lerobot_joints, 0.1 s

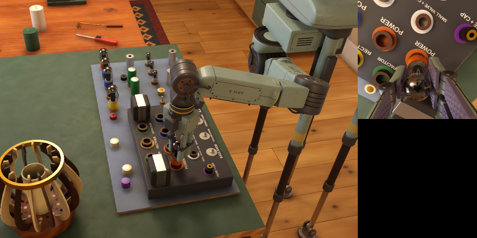R joints -87 107 77 91 72 102 138, 630 324 125, 1 0 -100, -57 82 0, 30. Torso joints 550. Base. Camera 882 1125 952, -22 -73 -65, -97 24 6
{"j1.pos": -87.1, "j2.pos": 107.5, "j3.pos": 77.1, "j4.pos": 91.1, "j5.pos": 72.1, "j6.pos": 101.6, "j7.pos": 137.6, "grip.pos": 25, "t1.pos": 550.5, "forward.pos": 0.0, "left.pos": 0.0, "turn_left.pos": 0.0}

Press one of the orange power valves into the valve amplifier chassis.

{"j1.pos": -87.1, "j2.pos": 106.6, "j3.pos": 78.0, "j4.pos": 91.6, "j5.pos": 72.7, "j6.pos": 100.9, "j7.pos": 137.5, "grip.pos": 0, "t1.pos": 549.7, "forward.pos": -0.2, "left.pos": -0.1, "turn_left.pos": 0.0}
